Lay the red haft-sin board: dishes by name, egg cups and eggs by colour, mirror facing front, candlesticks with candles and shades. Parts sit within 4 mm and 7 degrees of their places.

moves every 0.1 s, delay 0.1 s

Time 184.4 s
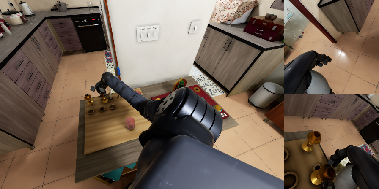C547 R427659396500600500422500562039t515520625i523574625m507574625r490540566l478539560e509619332 L383610196500600500596500471096t515512623i521394624m504394625r487393622l472396602e428555111 E439547

Rm500489500
Rt500510500i500489500m500489500
Rt501502499i500500499m499501499l500500499
Rt502509497i499498498m499500498r500500498l501500497
Rt502515494i499496497m499497497r500500497
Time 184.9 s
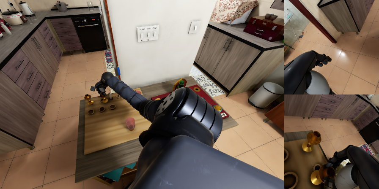C547 R427659396500600500422500562021t515529624i524564626m506565625r490540566l478539559e509619332 L383610196500600500596500471096t515512623i521394624m504394625r487393622l472396602e428555111 E439547

Rt502514496i499494498m500495498
R500497500t501513496i499491498m500493498r500500497l501500497
R500488499r500500497
R503476499500501500500m500493498
R515465495500503500500r500500497l500500498
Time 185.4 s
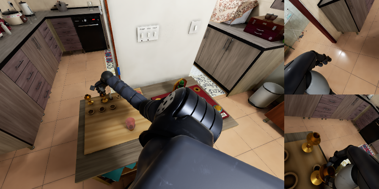C547 R427656395500600500422500562018t515532623i524565625m506564624r490540561l479539555e509619332 L384610196500600500596500471096t515512623i521394624m504394625r487393622l472396602e429555110 E439547

R528461491500506500500
R539465487500508500500
R546472486500509499500r500501498l500501498
R549479486499510499500e533509490
R550482487499511500500
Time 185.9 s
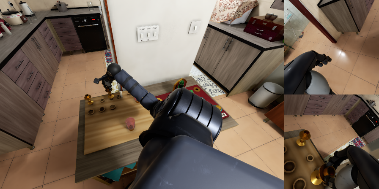C547 R446638390500600501431499572018t515531623i524564625m506564625r490540558l479540552e522621332 L383610196500600500596500471096t515512623i521394624m504394625r487393622l472396602e428555110 E439547

R551485488500512500500r499501499l500501499
R553487489500512499500
R554489491499512499500
R554490492499512499500t500513496i498491497r500502499l500501499
R554491494499512499500
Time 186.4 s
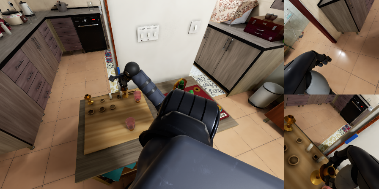C547 R474631384499600500449499586018t515531623i524564625m506564625r490541557l478541551e540625323 L383610196500600500596500471096t515512623i521394624m504394625r487393622l472396602e428555110 E439547

R555491496500512499500
R555492497500512500500
R555493498499512500500
R555493501499513499500
R555494503500513499500
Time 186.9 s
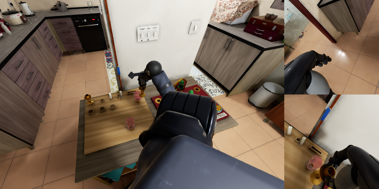C547 R504626382499600500470500595018t514531623i523564625m506564625r490543556l478542550e554626312 L383610196500600500596500471096t515512623i521394624m504394625r487393622l472396602e428555110 E439547

R555496505500512499500
R554497506500512499500
R554497508500513499500
R554498510500513500500
R553499512500513500500
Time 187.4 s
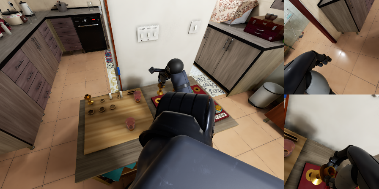C547 R535625386500600500494500600018t514531623i523564625m506564625r490543556l478542550e562625304 L383610196500600500596500471096t515512623i521394624m504394625r487393622l472396602e428555110 E439547

R552500514500513499500
R552500516500512499500
R552501517500512499500
R551503518500512499500
R550503520501512499500
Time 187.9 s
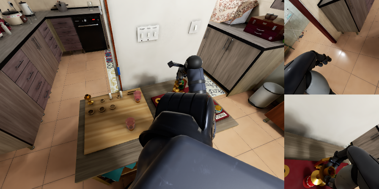C547 R564625394500600500518500598018t514531623i523564625m506564625r490543556l478542550e567622305 L383610196500600500596500471096t515512623i521394624m504394625r487393622l472396602e428555110 E439547

R549504522501513499500
R548505524500513500500
R547505525500512500500
R546506527501511499500
R545509528501511499500
